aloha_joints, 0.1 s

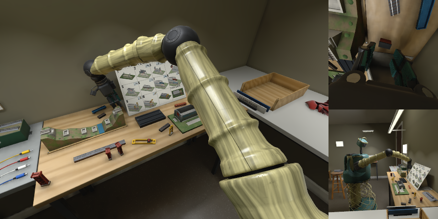R joints 114 7 48 67 117 81 -42, 904 -40 68, -1 -30 -95, 100 -4 0, 50. Torso joints 532. Base. Head -22 38. Camera 131 -32 573, 73 -30 -61, -38 -93 0
[1.989, 0.126, 0.837, 1.176, 2.050, 1.407, -0.727, 0.45, 0.532, 0.000, 0.000, 0.000, -0.385, 0.657]

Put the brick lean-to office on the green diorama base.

[1.984, 0.131, 0.835, 1.182, 2.042, 1.398, -0.737, 0.45, 0.532, 0.000, 0.000, 0.000, -0.384, 0.657]
